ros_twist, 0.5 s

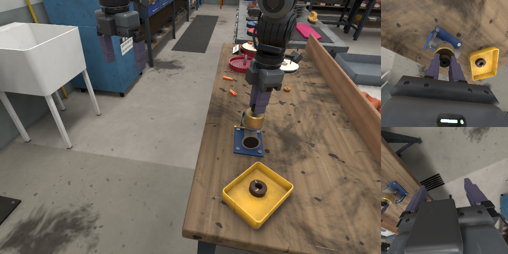R 461 48 249, 0 0 -100, 0 -100 0, 94. L 346 404 143, 0 1 -100, 80 60 0, 26. Base. Camera 898 453 483, -70 -33 -63, -43 90 1

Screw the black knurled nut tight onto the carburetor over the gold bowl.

right_twist: {linear: {x: 0.000, y: 0.000, z: 0.000}, angular: {x: 0.00, y: 0.00, z: 0.00}}
right_gripper: {position: 0.094}
left_twist: {linear: {x: 0.000, y: 0.001, z: -0.004}, angular: {x: 0.00, y: 0.00, z: 0.00}}
left_gripper: {position: 0.000}
cmd_vel: {linear: {x: 0.000, y: 0.000}, angular: {z: 0.000}}
